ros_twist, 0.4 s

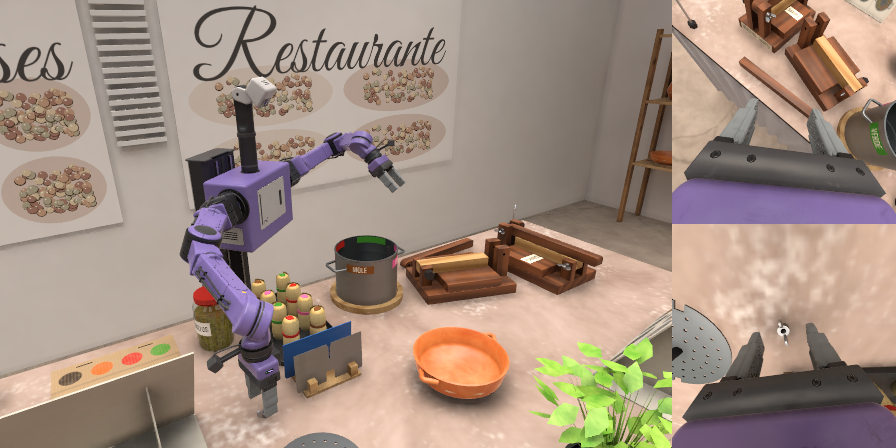R 458 -713 43, 0 0 -100, -85 53 0, 60. L 544 209 268, 70 -10 -71, -14 -99 0, 70. Base. Camera 889 -1373 752, -33 87 -37, 94 34 -3

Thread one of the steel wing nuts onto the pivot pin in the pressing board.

right_twist: {linear: {x: 0.002, y: 0.002, z: -0.049}, angular: {x: 0.00, y: 0.00, z: 0.04}}
right_gripper: {position: 0.060}
left_twist: {linear: {x: 0.000, y: 0.000, z: 0.000}, angular: {x: 0.00, y: 0.00, z: 0.00}}
left_gripper: {position: 0.070}
cmd_vel: {linear: {x: 0.000, y: 0.000}, angular: {z: 0.000}}
